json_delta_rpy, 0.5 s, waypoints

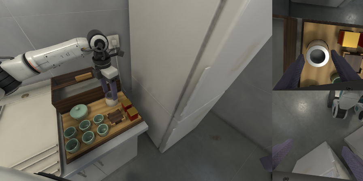R 270 -320 1000, 0 0 -100, 0 100 0, 128. L 486 238 889, 1 1 -100, -50 -86 -1, 69. Base. Camera 150 19 1273, 70 17 -69, 23 -97 0

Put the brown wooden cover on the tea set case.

{"right": {"position": {"x": -0.1, "y": -0.1, "z": 0.0}}, "left": {"position": {"x": 26.2, "y": 63.6, "z": 41.1}, "rotation": {"roll": -0.2, "pitch": 0.3, "yaw": -4.6}, "grip": 0.33}, "base": {"forward": 0.0, "left": -0.1, "turn_left": 0.0}}
